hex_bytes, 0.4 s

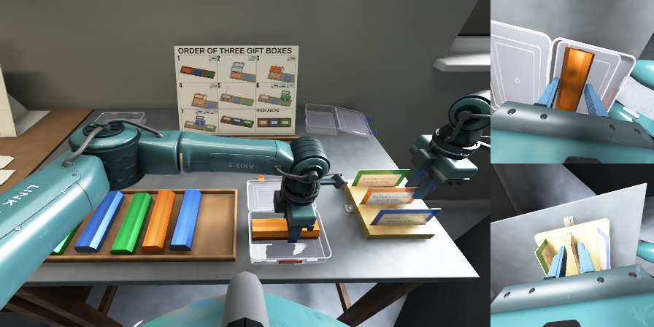R 405 400 339, 0 100 0, 2 0 -100, 22. L 105 452 271, 1 100 0, 1 0 -100, 48. Base. Head 0 43. Camera 477, 0 68 73, 100 0 0

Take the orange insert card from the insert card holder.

800800800800800800DFB800800800800800800901800800800800800
